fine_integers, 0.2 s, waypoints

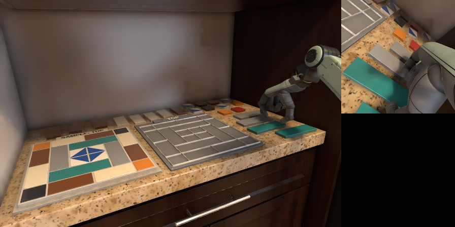R 647 -231 36, 0 0 -100, 100 -7 0, 37, tips 20 18 137, 20 95 138, 8 52 89, -13 49 79. Base. Camera 151 501 341, 82 -47 -32, -50 -86 -3
64715,-23077,3588,-22986,-21407,-31,3674,2009,1751,13734,2015,9457,13825,775,5212,8911,-1340,4852,7938,0,0,0

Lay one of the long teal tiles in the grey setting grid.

64808,-22848,3525,-22886,-21314,-206,3682,1937,1802,13751,2017,9469,13825,776,5240,8861,-1340,4857,7870,1,0,0
